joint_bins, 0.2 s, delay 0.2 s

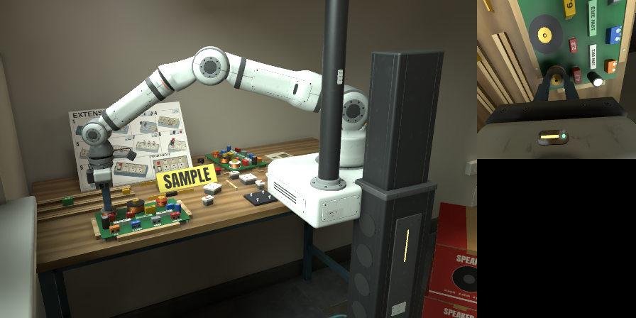R joints -70 66 57 0 57 164, 306 664 52, 0 -1 -100, -100 8 0, 28. Torso joints 572. Base. Camera -860 716 544, 88 -36 -31, -39 -92 -2

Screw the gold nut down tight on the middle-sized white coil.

128 128 128 128 127 67 81 128 128 128 128
